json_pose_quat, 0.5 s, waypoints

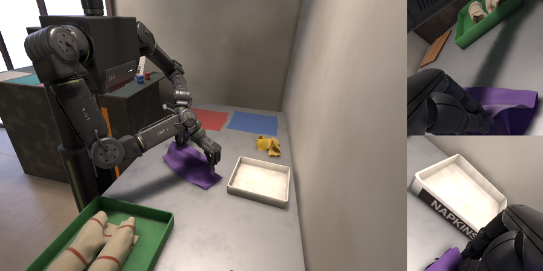R 477 0 869, 9 -1 -100, 99 -14 9, 0, tips 14 28 104, 18 37 104, 6 38 105, -10 38 103, -23 40 92. L 302 82 884, 2 -7 -100, -30 95 -8, 0, tips 13 -34 106, 18 -45 106, 5 -44 107, -10 -38 103, -23 -40 92. Base. Camera 613 -721 1383, -21 85 -48, 97 26 3
{"right": {"position": [0.477, 0.000, 0.869], "rotation": [0.031, 0.754, 0.656, 0.032], "gripper": 0.000, "thumb": [0.014, 0.028, 0.104], "index": [0.018, 0.037, 0.104], "middle": [0.006, 0.038, 0.105], "ring": [-0.010, 0.038, 0.103], "little": [-0.023, 0.040, 0.092]}, "left": {"position": [0.302, 0.082, 0.884], "rotation": [0.006, -0.150, 0.988, -0.037], "gripper": 0.000, "thumb": [0.013, -0.034, 0.106], "index": [0.018, -0.045, 0.106], "middle": [0.005, -0.044, 0.107], "ring": [-0.010, -0.038, 0.103], "little": [-0.023, -0.040, 0.092]}, "base": [0.000, 0.000, 0.000]}

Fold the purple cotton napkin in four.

{"right": {"position": [0.487, -0.028, 0.892], "rotation": [0.050, 0.735, 0.674, 0.046], "thumb": [0.015, 0.053, 0.094], "index": [0.016, 0.026, 0.098], "middle": [0.005, 0.032, 0.101]}, "left": {"position": [0.310, 0.084, 0.892], "rotation": [0.005, -0.132, 0.990, -0.040], "thumb": [0.016, -0.065, 0.092], "index": [0.016, -0.028, 0.099], "middle": [0.004, -0.032, 0.101], "ring": [-0.010, -0.039, 0.103]}}
